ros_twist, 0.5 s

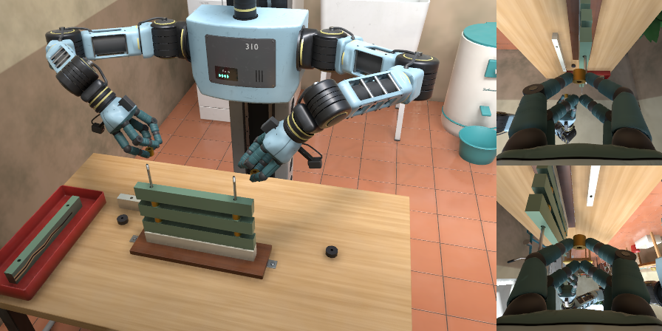R 454 -123 254, -1 67 -74, -100 -1 1, 13, tips 18 -14 131, 19 15 131, -19 8 128, -19 -6 128. L 510 132 276, 0 -67 -74, 100 0 0, 13, tips 19 15 131, 19 -15 131, -19 -8 129, -19 8 129. Base. Camera 1229 346 839, -77 -23 -60, -26 96 -4

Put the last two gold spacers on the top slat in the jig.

right_twist: {linear: {x: 0.106, y: 0.043, z: 0.071}, angular: {x: 0.00, y: 0.00, z: 0.00}}
right_gripper: {position: 0.000}
right_thumb: {thumb_x: 0.000, thumb_y: 0.000, thumb_z: 0.000}
right_index: {index_x: 0.000, index_y: 0.000, index_z: 0.000}
right_middle: {middle_x: 0.000, middle_y: 0.000, middle_z: 0.000}
right_ring: {ring_x: 0.000, ring_y: 0.000, ring_z: 0.000}
left_twist: {linear: {x: 0.019, y: -0.055, z: 0.005}, angular: {x: 0.00, y: 0.00, z: 0.00}}
left_gripper: {position: 0.000}
left_thumb: {thumb_x: 0.000, thumb_y: 0.000, thumb_z: 0.000}
left_index: {index_x: 0.000, index_y: -0.001, index_z: 0.002}
left_middle: {middle_x: 0.000, middle_y: -0.001, middle_z: 0.001}
left_ring: {ring_x: 0.000, ring_y: 0.000, ring_z: 0.001}
cmd_vel: {linear: {x: 0.000, y: 0.000}, angular: {z: 0.000}}
